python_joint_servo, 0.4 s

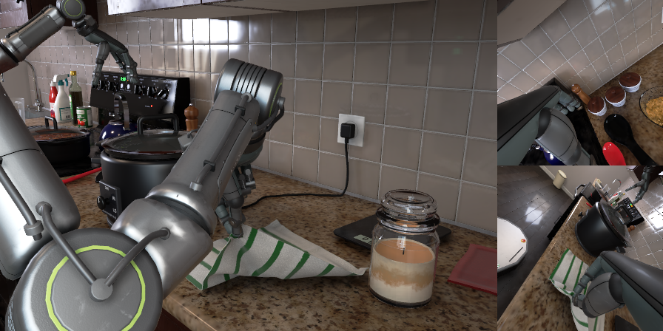R joints 6 38 123 64 -92 -52, 468 -344 122, 18 -14 -97, 21 97 -10, 0, tips 19 47 147, 21 64 148, 8 54 75, -12 51 67, -26 50 61. L joints 34 52 98 48 -91 16, 689 495 307, 0 0 -100, -100 0 0, 114, tips 18 13 147, 25 -124 148, 5 -124 149, -15 -125 145, -33 -123 122. Torso joints 928. Camera 37 -846 403, 66 71 -26, 73 -68 0
right.servo_j([0.100, 0.670, 2.151, 1.122, -1.611, -0.903])
right.gripper.move(0.000)
right.move_thumb(0.019, 0.047, 0.147)
right.move_index(0.021, 0.064, 0.148)
right.move_middle(0.008, 0.054, 0.075)
right.move_ring(-0.012, 0.051, 0.067)
right.move_little(-0.026, 0.050, 0.061)
left.servo_j([0.589, 0.900, 1.714, 0.835, -1.589, 0.271])
left.gripper.move(0.114)
left.move_thumb(0.018, 0.013, 0.147)
left.move_index(0.025, -0.124, 0.148)
left.move_middle(0.005, -0.124, 0.149)
left.move_ring(-0.015, -0.125, 0.145)
left.move_little(-0.033, -0.123, 0.122)
torso.move(0.928)

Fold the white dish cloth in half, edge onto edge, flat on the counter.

right.servo_j([0.138, 0.515, 2.215, 1.063, -1.790, -1.187])
right.move_thumb(0.020, 0.065, 0.140)
right.move_index(0.023, 0.049, 0.142)
left.servo_j([0.588, 0.901, 1.714, 0.836, -1.588, 0.272])
